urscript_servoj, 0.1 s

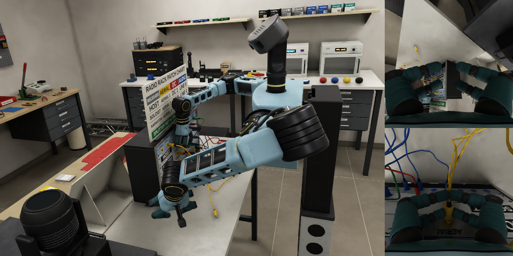R joints 89 38 -95 100 88 -84 -30, 475 -129 992, 2 0 -100, -3 100 0, 0, tips 19 -5 108, 19 6 108, -19 12 108, -19 -12 107. L joints 44 131 -66 134 -43 42 22, 315 364 1045, 34 -43 -84, 79 61 1, 21, tips 19 18 109, 19 -19 109, -19 -19 109, -19 19 109. Torso joints 761. Base. Camera -38 997 1607, 35 -85 -38, -93 -35 -8
servoj([1.5570, 0.6692, -1.6647, 1.7467, 1.5283, -1.4613, -0.5238]) # right
rq_move(255) # right
set_thumb([0.019, -0.005, 0.108]) # right
set_index([0.019, 0.006, 0.108]) # right
set_middle([-0.019, 0.012, 0.108]) # right
set_ring([-0.019, -0.012, 0.107]) # right
servoj([0.7698, 2.2809, -1.1533, 2.3430, -0.7469, 0.7339, 0.3836]) # left
rq_move(207) # left
set_thumb([0.019, 0.018, 0.109]) # left
set_index([0.019, -0.019, 0.109]) # left
set_middle([-0.019, -0.019, 0.109]) # left
set_ring([-0.019, 0.019, 0.109]) # left
set_torso([0.761])
set_base([0.000, 0.000, 0.0000])

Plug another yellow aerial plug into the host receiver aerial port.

servoj([1.5551, 0.6540, -1.6616, 1.7052, 1.5302, -1.4612, -0.5494]) # right
set_thumb([0.019, 0.001, 0.103]) # right
set_index([0.019, -0.004, 0.099]) # right
set_middle([-0.019, 0.000, 0.100]) # right
set_ring([-0.019, -0.001, 0.100]) # right
servoj([0.7650, 2.2741, -1.1481, 2.3385, -0.7493, 0.7339, 0.3888]) # left
rq_move(208) # left
set_middle([-0.019, -0.018, 0.109]) # left
set_base([0.000, 0.000, 0.0001])
